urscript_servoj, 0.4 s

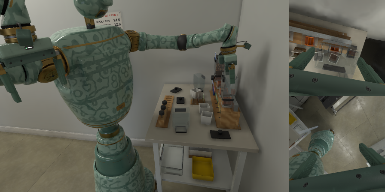R joints -35 99 84 132 -119 156 172, 250 -341 456, 0 0 -100, 0 -100 0, 110. L joints 79 50 -61 81 111 -121 90, 560 381 276, 15 6 -99, 40 -92 1, 109. Torso joints 386. Base. Camera 730 -490 610, -58 68 -45, 79 61 -10
servoj([-0.6165, 1.7232, 1.4748, 2.3042, -2.0839, 2.7248, 3.0078]) # right
rq_move(0) # right
servoj([1.3708, 0.8809, -1.0664, 1.4077, 1.9459, -2.1088, 1.5637]) # left
rq_move(3) # left
set_torso([0.386])
set_base([0.000, 0.000, 0.0000])

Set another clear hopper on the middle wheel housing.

servoj([-0.6158, 1.7223, 1.4747, 2.3047, -2.0845, 2.7260, 3.0068]) # right
servoj([1.4201, 0.8938, -1.0809, 1.4340, 2.0122, -2.1647, 1.6076]) # left
set_base([0.000, 0.000, -0.0004])
